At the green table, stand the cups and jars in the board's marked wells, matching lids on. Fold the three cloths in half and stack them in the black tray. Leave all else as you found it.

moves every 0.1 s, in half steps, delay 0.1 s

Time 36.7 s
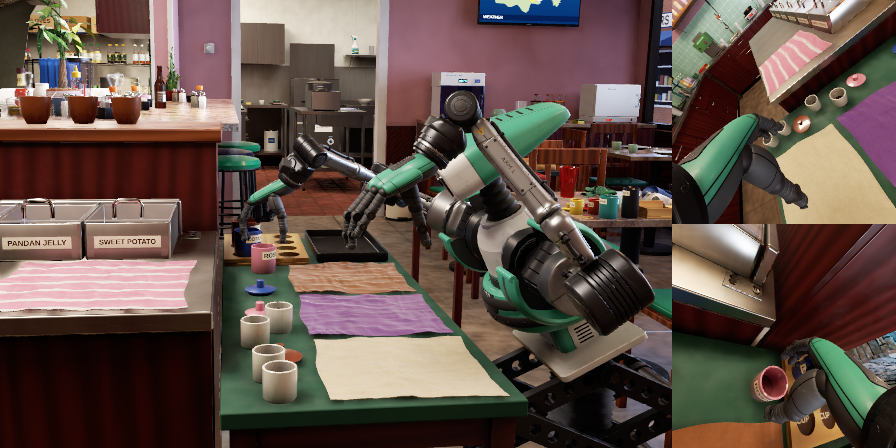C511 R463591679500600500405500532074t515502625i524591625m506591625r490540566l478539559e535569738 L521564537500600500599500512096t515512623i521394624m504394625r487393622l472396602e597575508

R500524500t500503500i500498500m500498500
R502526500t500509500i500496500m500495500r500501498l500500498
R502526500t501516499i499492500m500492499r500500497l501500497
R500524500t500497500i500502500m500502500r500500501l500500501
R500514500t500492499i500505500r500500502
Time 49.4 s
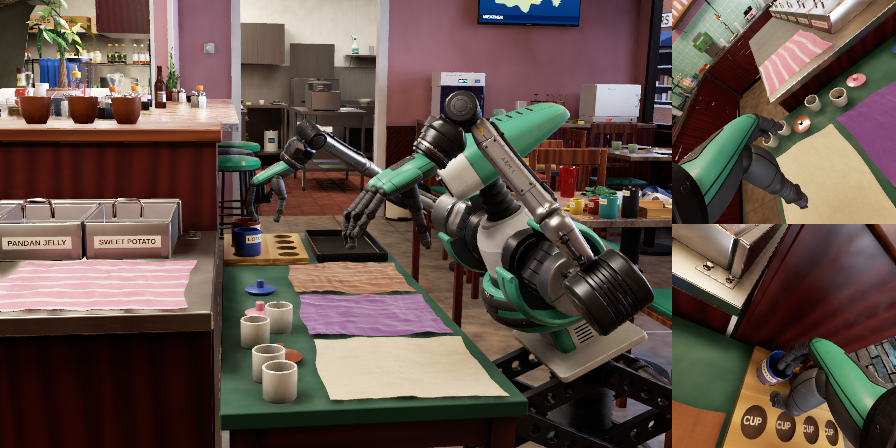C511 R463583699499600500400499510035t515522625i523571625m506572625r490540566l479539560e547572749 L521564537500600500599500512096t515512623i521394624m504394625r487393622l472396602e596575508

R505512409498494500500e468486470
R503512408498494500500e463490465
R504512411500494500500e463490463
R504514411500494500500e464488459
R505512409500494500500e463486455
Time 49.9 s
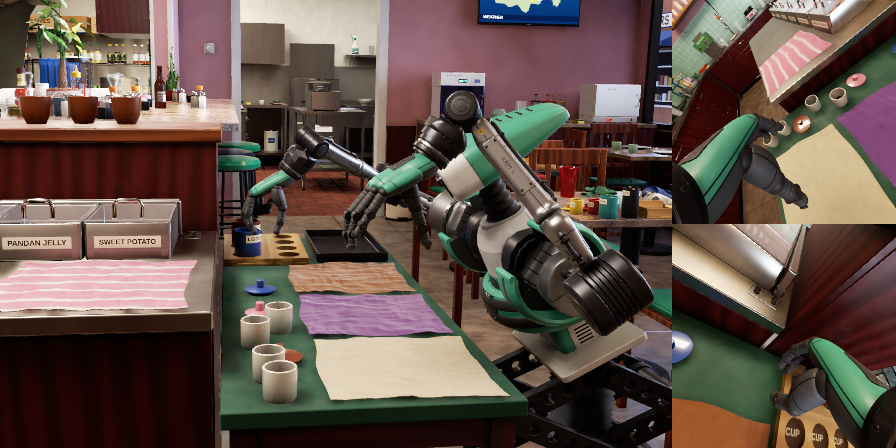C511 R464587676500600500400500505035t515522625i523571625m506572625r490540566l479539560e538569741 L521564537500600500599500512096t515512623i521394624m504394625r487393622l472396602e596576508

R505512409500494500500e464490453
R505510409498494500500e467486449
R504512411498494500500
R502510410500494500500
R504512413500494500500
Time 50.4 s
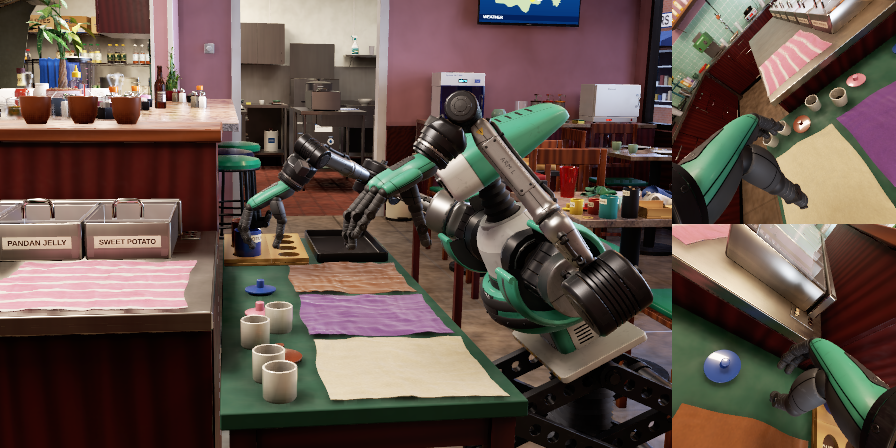C511 R465590653500600500400500499035t515522625i523571625m506572625r490540566l479539560e529565729 L521564537500600500599500512096t515512623i521394624m504394625r487393622l472396602e596576508

R503516427
R501520441
R499522451
R498520454e489498469
R499512471
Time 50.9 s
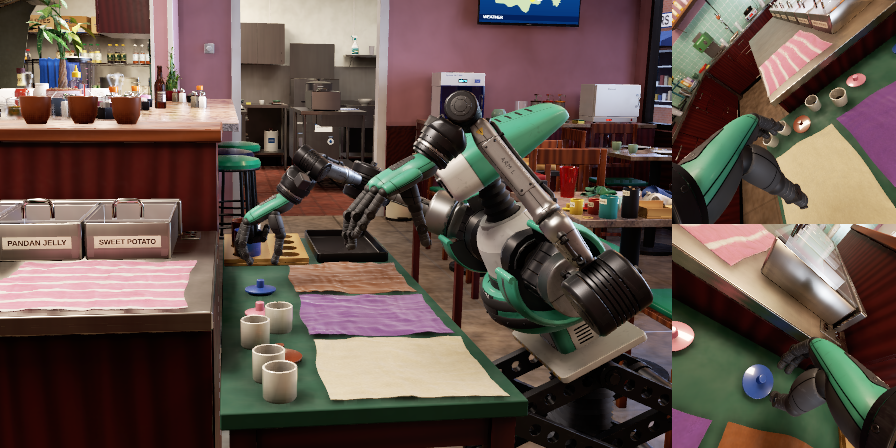C511 R465595637500600500400500497035t515522625i523571625m506572625r490540566l479539560e523565716 L521564537500600500599500512096t515512623i521394624m504394625r487393622l472396602e596576509

R501504488
hold
hold
hold
R500510500
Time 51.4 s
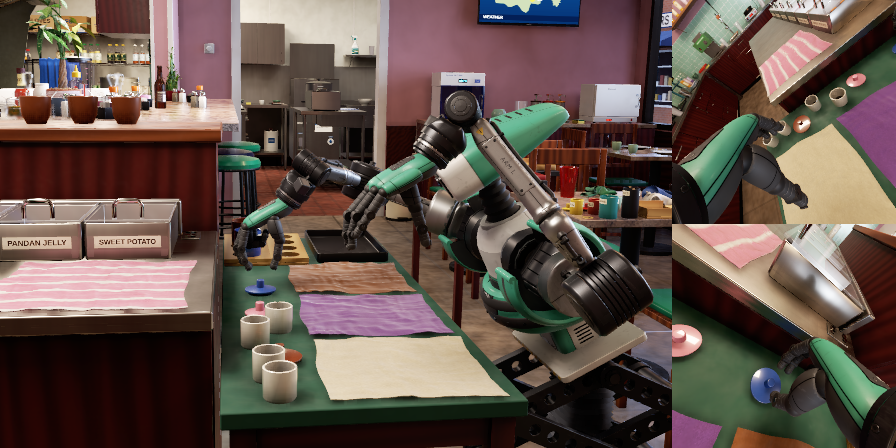C511 R465596634500600500400500497035t515522625i523571625m506572625r490540566l479539560e522565713 L521564537500600500599500512096t515512623i521394624m504394625r487393622l472396602e596576508

R498520500
R496528499
R496528499
R498524500
R500520500
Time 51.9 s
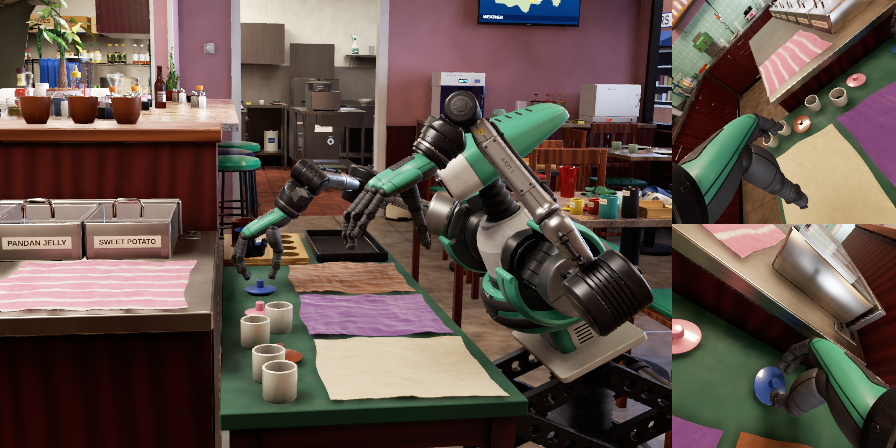C511 R464601634500600500400500497035t515522625i523571625m506572625r490540566l479539560e521567713 L521564537500600500599500512096t515512623i521394624m504394625r487393622l472396602e596576508

R500516500
R500514500
R502508500
R502504500
hold
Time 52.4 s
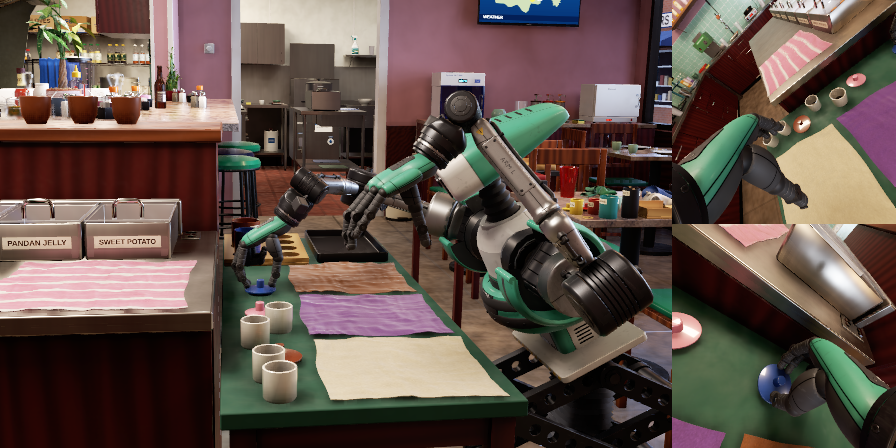C511 R464605634500600500400500497035t515522625i523571625m506572625r490540566l479539560e521569714 L521564537500600500599500512096t515512623i521394624m504394625r487393622l472396602e596576508

hold
Rt500506500i500495500m500495500
hold
Rt500506500i500495500m500495500
Rt500506500i500495500m500495500
Rt500505500i500495500m500495500
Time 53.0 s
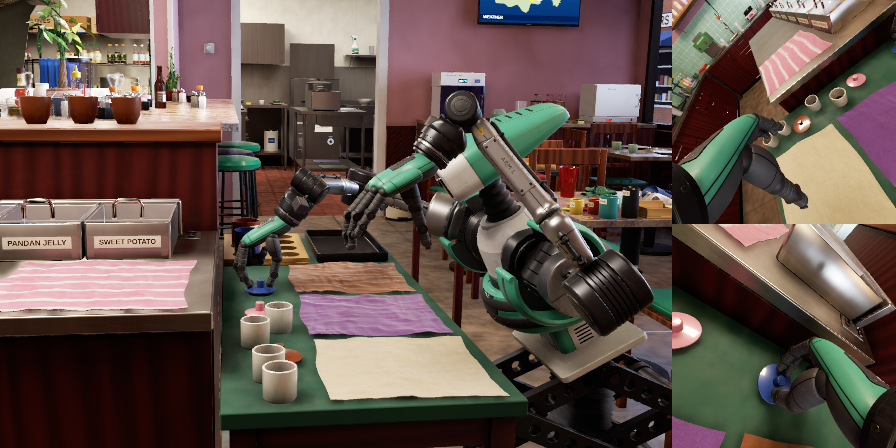C511 R464605634500600500400500497024t515527625i523566625m506567625r490540566l479539560e521569714 L521564537500600500599500512096t515512623i521394624m504394625r487393622l472396602e596576508

Rt500506500i500495500m500495500
Rt500506499i500495500m500495500
Rt500507499i500495500m500495500
Rt500502499i500495500m500495500
Ri500494500m500495500
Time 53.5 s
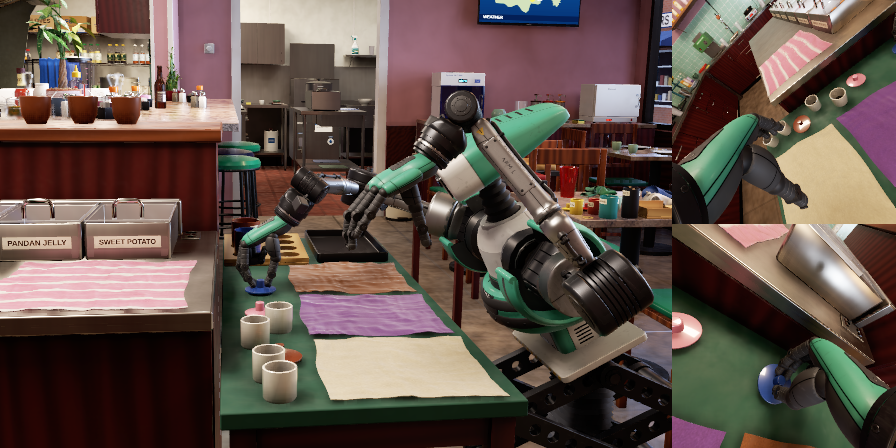C511 R464605633500600500400500497013t515532625i524560626m506559625r490540566l479539560e521569714 L521564537500600500599500512096t515512623i521394624m504394625r487393622l472396602e596576508

Ri500493499m500495500
Ri500493499m500495500
Ri500497499m500497500
Rt501508498i499496499m500499499r500500499
Rt501513497i498495498m500498498r500500497l501501498
Rt501516495i498493497m499496497
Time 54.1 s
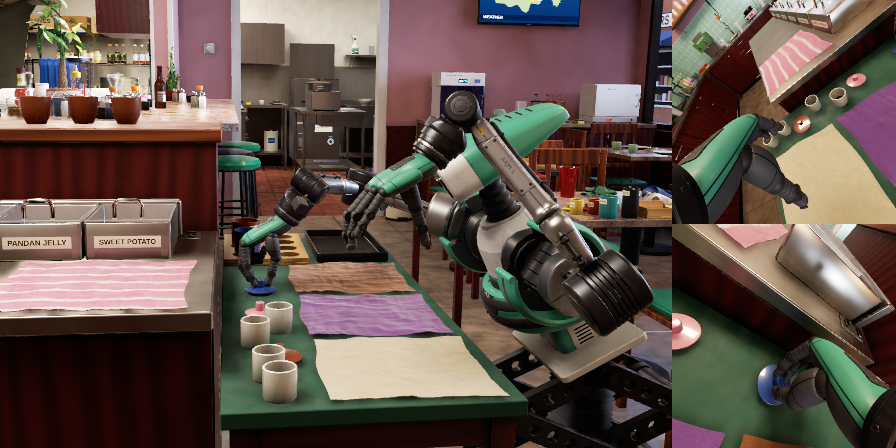C511 R464605634500600500400500497009t515531625i524555626m506554625r490540566l479539560e521569714 L521564537500600500599500512096t515512623i521394624m504394625r487393622l472396602e596576508

Rr500500497l501500497
Ri498491497m500495498r500500497l501500497
Rt502514496m500495498r500500497
Rr500500497l500500498
Rr500500497l500500498
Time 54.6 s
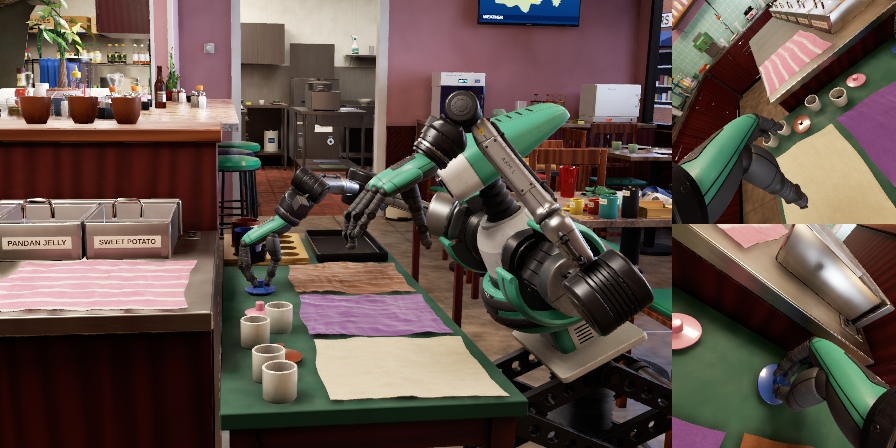C511 R464605634500600500400500497007t515532624i524555626m506553625r490540561l479539555e521569714 L521564537500600500599500512096t515512623i521394624m504394625r487393622l472396602e596576508

R500500500
R500490500r500501497l500501498
R500478500
R500468500
R501464504r500501499l500501499e505480497
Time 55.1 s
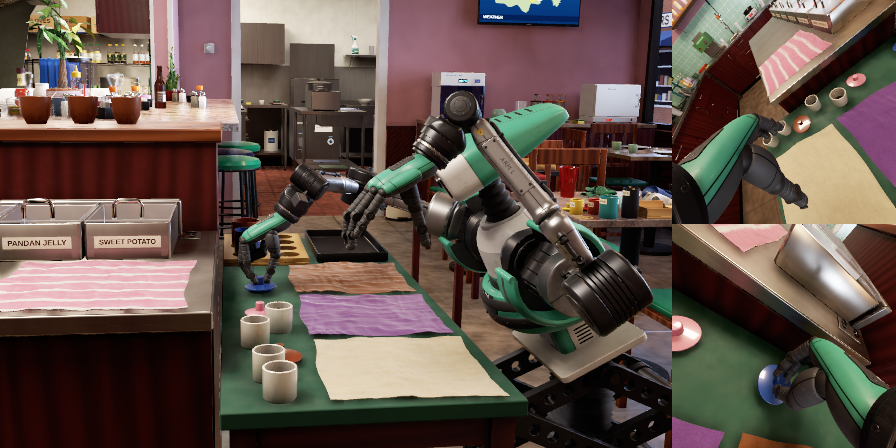C511 R464602633500600500400500497007t515532624i524555626m506553625r490541558l479540553e521568714 L521564537500600500599500512096t515512623i521394624m504394625r487393622l472396602e596576508

R496458528500502500500e511482515
R489452557500506500500e517486533
R485448575500506500500r499501499l500501499e520488539
R486448577500506500500e520490539
R487458581500508500500e524490540
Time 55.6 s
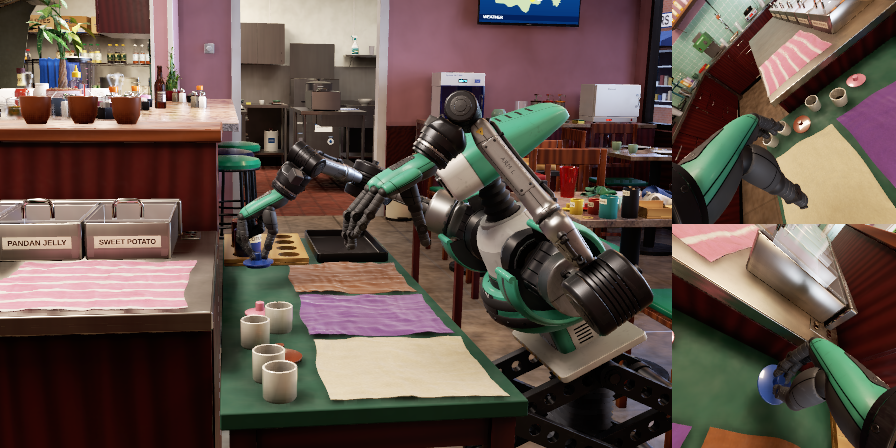C511 R462591645500600500400500500007t515532624i524555626m506553625r490542557l478542551e524565718 L521564537500600500599500512096t515512623i521394624m504394625r487393622l472396602e596576508

R486472587500510500500
R483478591500508500500
R485480593502508500500
R485478593502508500500
R485478591500510500500
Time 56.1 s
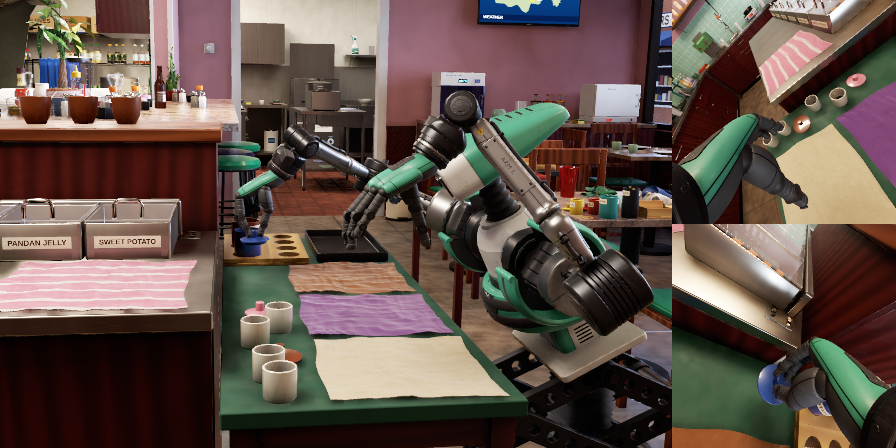C511 R458584667500600500400500508007t515532624i524555626m506553625r490542556l478542551e530565730 L521564537500600500599500512096t515512623i521394624m504394625r487393622l472396602e596575508

R485478591500510500500e529500535
R486482587500508500500
R486488577
R488498563502502500500
R489502555
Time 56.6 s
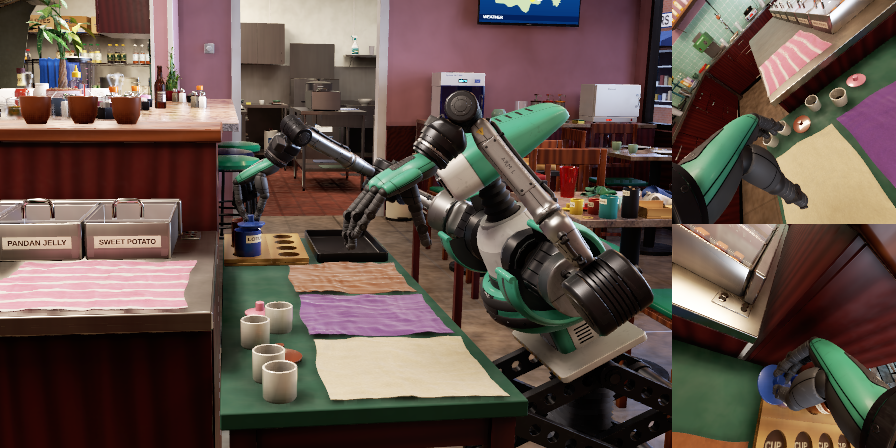C511 R454580688500600500401501514007t515532624i524555626m506553625r490542556l478542551e536566738 L521564537500600500599500512096t515512623i521394624m504394625r487393622l472396602e596576508

R490502553
R490502553
R490504551
R493508539
R496510526
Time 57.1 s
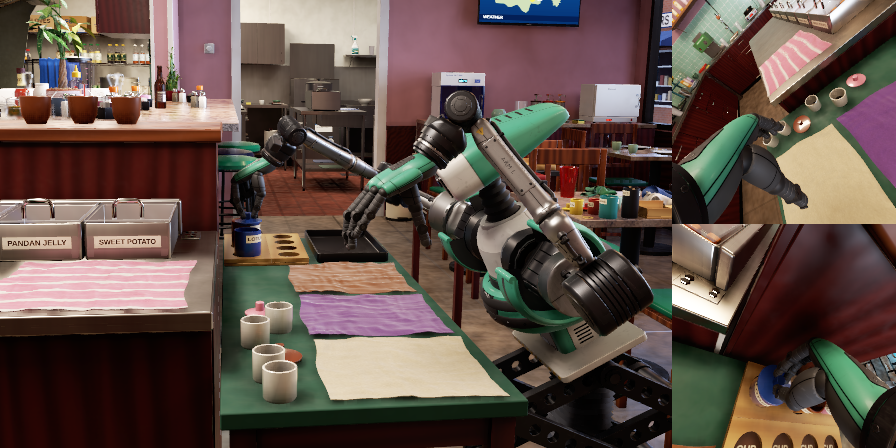C511 R452581701500600500401500514007t515532624i524555626m506553625r490542556l478542551e539569742 L521564537500600500599500512096t515512623i521394624m504394625r487393622l472396602e596576508

R499508512
hold
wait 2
R500502500
R500508500
R501510502i498490496m500496498r500501499
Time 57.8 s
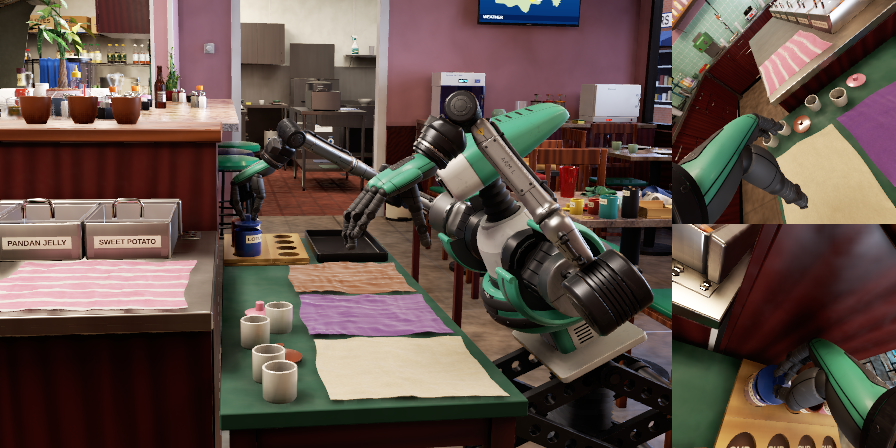C511 R451583704500600500401500514007t515532624i524555626m506553625r490542556l478542551e540570744 L521564537500600500599500512096t515512623i521394624m504394625r487393622l472396602e596576508

R501510502
R502508500
R500508498
R500506500
R500506500e503498503
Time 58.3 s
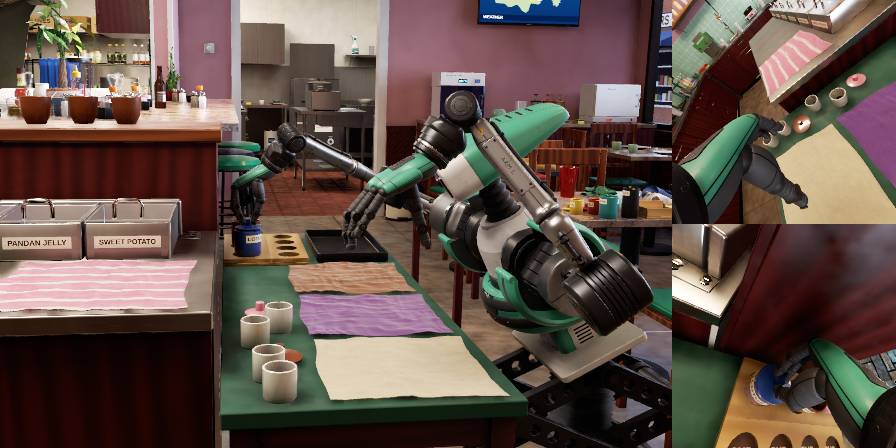C511 R451586704500600500401500514006t514532624i525555626m506553625r490543556l478542551e541571744 L521564537500600500599500512096t515512623i521394624m504394625r487393622l472396602e596576508

R502506500e503498503
R502504500e501500502
Re500502502
R500504500
hold
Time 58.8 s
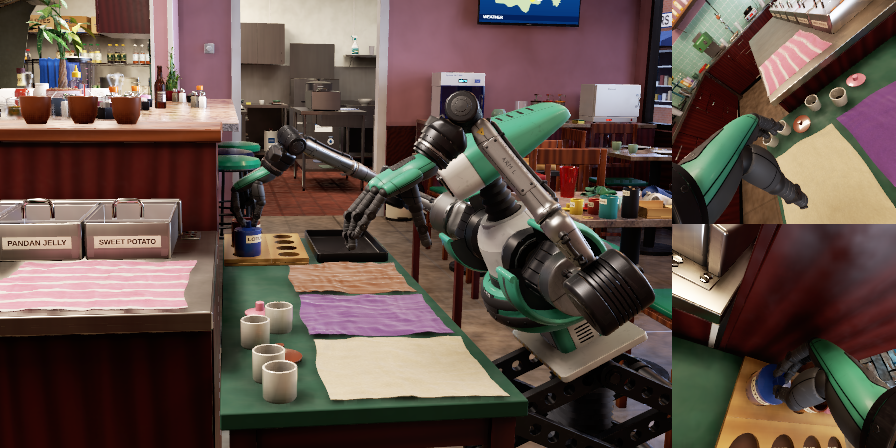C511 R451587704500600500401500514007t514532624i525554626m506553625r490543556l478542551e541571745 L521564537500600500599500512096t515512623i521394624m504394625r487393622l472396602e597575508

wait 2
R500500500t501508498i499496498m500498499
R500498500t500501500i500501500m500500501
R500496500t500499500m500501500
Rt500498500i500501500m500502500
Rt500498500i500502500m500502500
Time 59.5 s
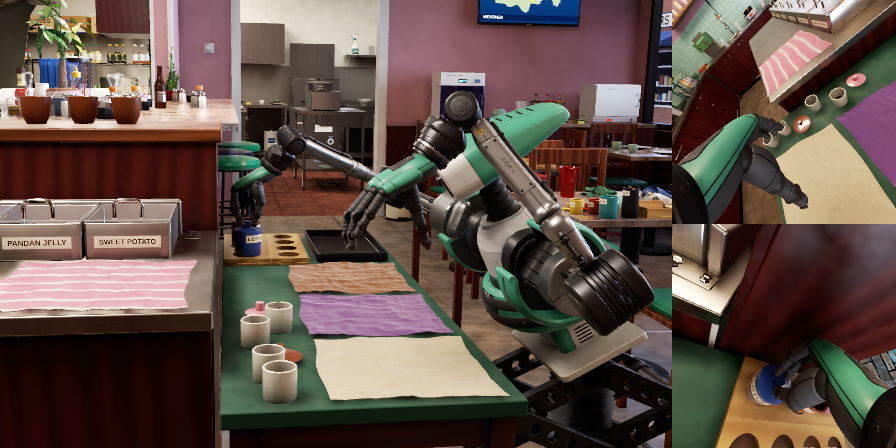C511 R451587704500600500401500514009t514531625i525556626m506554626r490543556l478542551e541571745 L521564537500600500599500512096t515512623i521394624m504394625r487393622l472396602e597575508

Rt500497500i500503500m500503500
Rt501493500i499512500m500511500r500499504l500499503
Rt501490500i499514500m500515500r500499503
Rt501494500r500498507l501498506
Rt500499500r500499504l501499503
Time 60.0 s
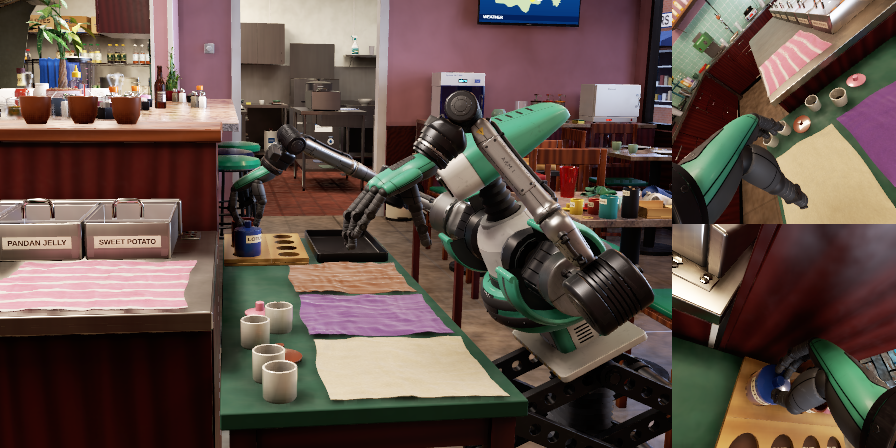C511 R451586704500600500401500514026t515524625i524566626m506564625r490542558l478541553e541571745 L521564537500600500599500512096t515512623i521394624m504394625r487393622l472396602e597575508

Ri500501500
R502492500r500500502l500500502
R502478500r500500502
R502466500r500500502
R502462500r500500502l500500501
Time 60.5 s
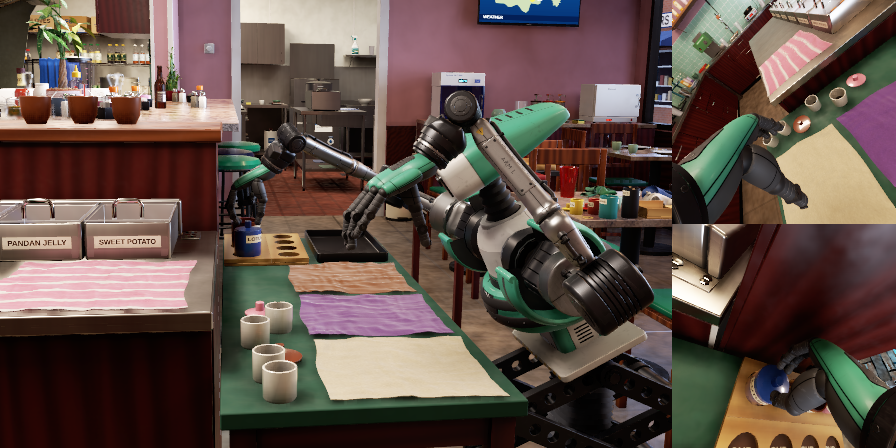C511 R451585704500600500401500514033t515523625i524571626m506571625r490541563l478540557e541571744 L521564537500600500599500512096t515512623i521394624m504394625r487393622l472396602e597575508

R507470479500498500500
R515488446500492500500r500500502l501500501e494486488
R521502417500488500500
R522508406500488500500l501499501
R522508405498488500500
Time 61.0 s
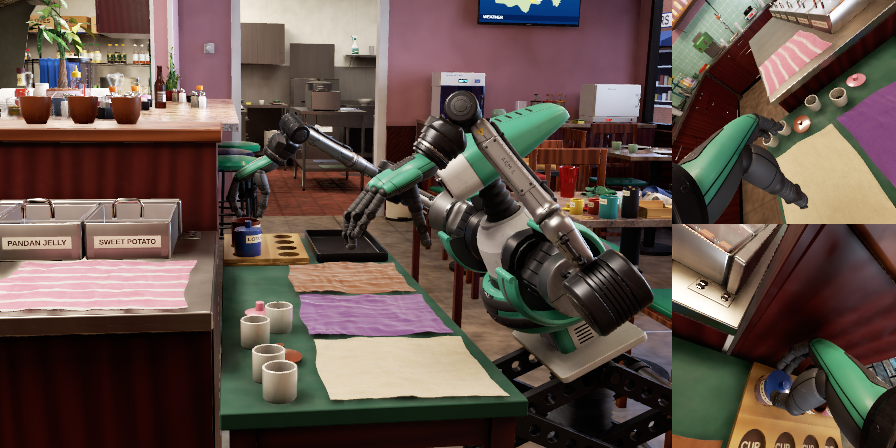C511 R453580697500600500401500511033t515523625i524571626m506571625r490541566l478540559e539567741 L521564537500600500599500512096t515512623i521394624m504394625r487393622l472396602e596576508

R524508407498488500500
R524508407500488500500e476492470
R522508406500488500500e477486466
R519510408500488500500e478486464
R516512411498488500500
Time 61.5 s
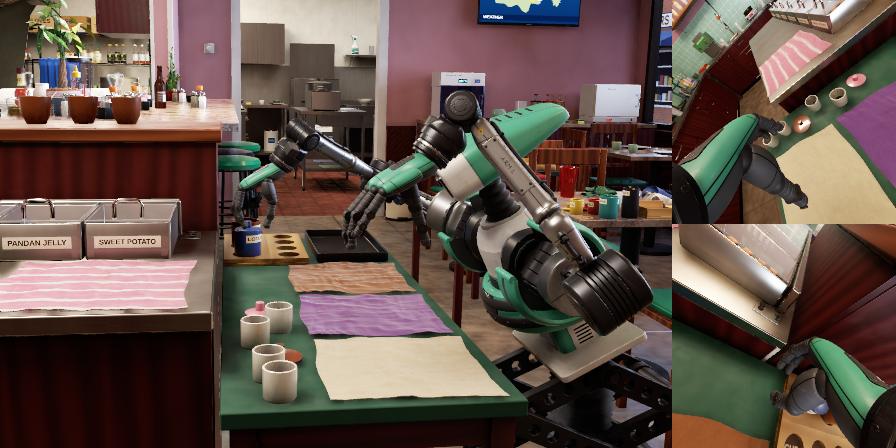C511 R459582671500600500400500499033t515523625i524571626m506571625r490541566l479539560e533565734 L521564537500600500599500512096t515512623i521394624m504394625r487393622l472396602e596575509

R512512414498490500500
R511508416498490500500
R511510416500490500500
R511512416500492500500e477492449
R511512416500492500500e479490448
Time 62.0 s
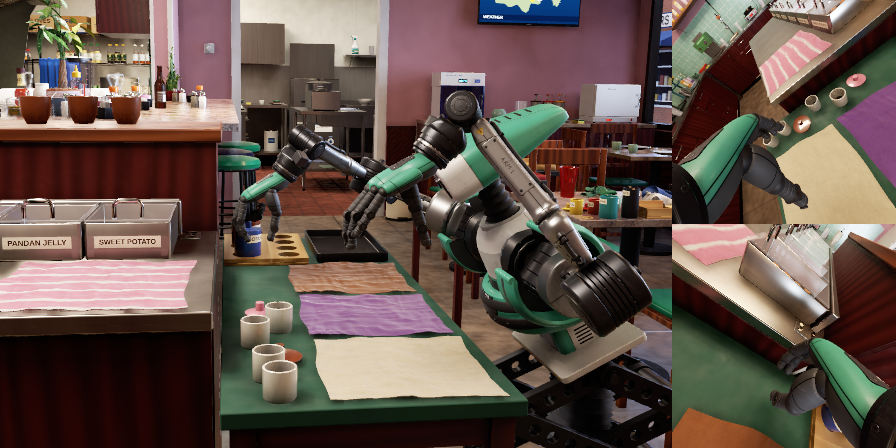C511 R463585649500600500400500490033t515523625i524571626m506571625r490541566l479539560e527564723 L521564537500600500599500512096t515512623i521394624m504394625r487393622l472396602e596576508

R511510416500490500500e482490446
R511512416500490500500e482494445
R509512418500492500500
R509512418498492501500
R511510416498490501500
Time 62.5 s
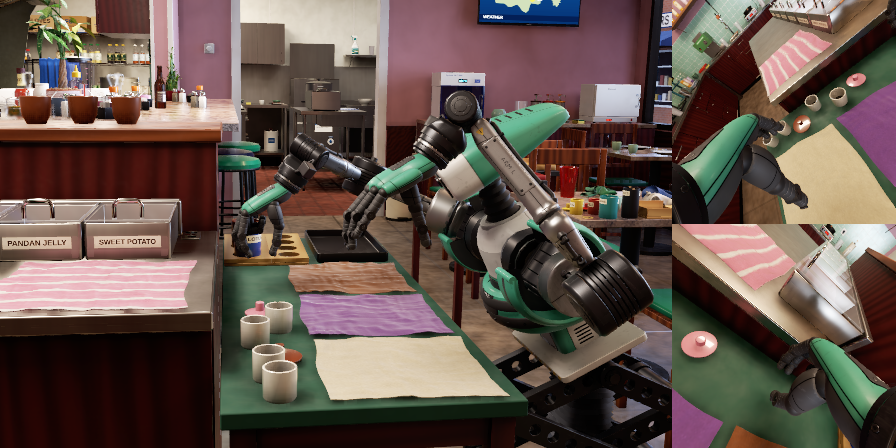C511 R465588628501600501402501483033t515523625i524571626m506571625r490541566l479539560e522562709 L521564537500600500599500512096t515512623i521394624m504394625r487393622l472396602e596576508

R513512417498490500500
R511512416500490500500e493496433
R509512424500492500500
R506510440500494502500
R503512453
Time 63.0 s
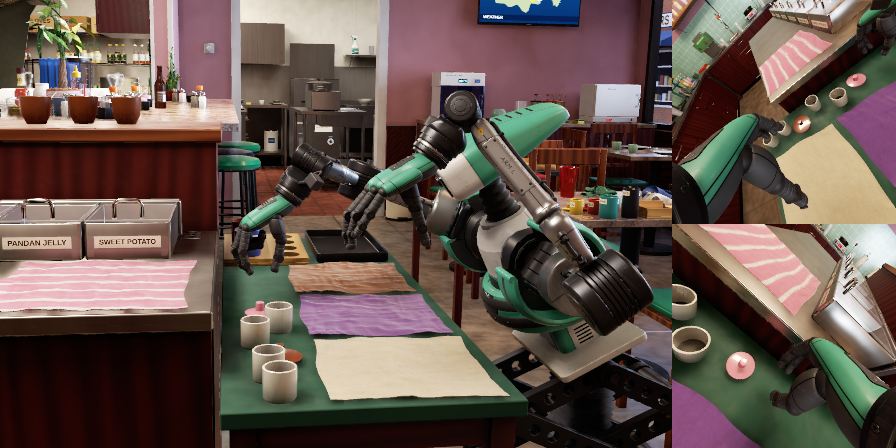C511 R468591607501600501403501474033t515523625i524571626m506571625r490541566l479539560e519562693 L521564537500600500599500512096t515512623i521394624m504394625r487393622l472396602e596575508

R499512459500498502500
R501512459500496500500
R502512457
R502510466498498500500
hold
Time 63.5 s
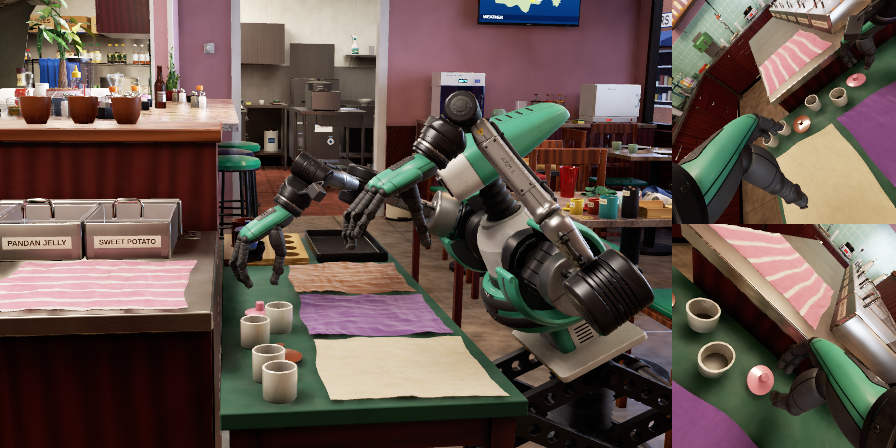C511 R468595596501600501404501472033t515523625i524571626m506571625r490541566l479539560e519564682 L521564537500600500599500512096t515512623i521394624m504394625r487393622l472396602e596575508

hold
hold
hold
R500510500
R499520498
